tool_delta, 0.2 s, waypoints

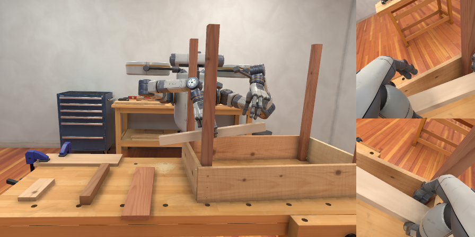R 147 246 951, 26 96 7, 8 5 -100, 31, tips 15 25 124, 23 71 125, 7 71 125, -10 43 56, -22 41 51. L 298 167 969, -27 96 -7, -8 5 100, 88, tips 15 4 125, 23 -99 125, 6 -98 125, -10 -40 66, -21 -39 60. Camera 468, 1 20 98, 100 -3 0

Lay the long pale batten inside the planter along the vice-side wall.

R509500501499500499485t504532488i498484495m499484494r500500500l501499501 L503497501501497501499t500500500i501500501m501500500r500500500l500500500
